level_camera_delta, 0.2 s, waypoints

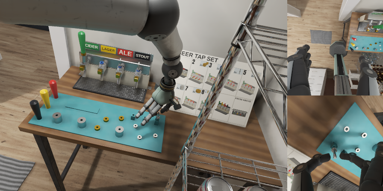R 140 603 573, -4 100 -4, -82 -6 -57, 21, tips 0 -20 129, 23 102 129, 0 18 130, -23 100 131. L -572 128 760, 0 100 0, 98 0 -17, 126, tips 0 76 145, 23 -74 147, 0 -74 147, -23 -74 147. Base. Camera 671, 8 66 75, 99 -12 0

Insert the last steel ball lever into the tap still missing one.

R501508501500500500499t500500500i500500501m500501500r500504497 L500500500500500500500 B500500500
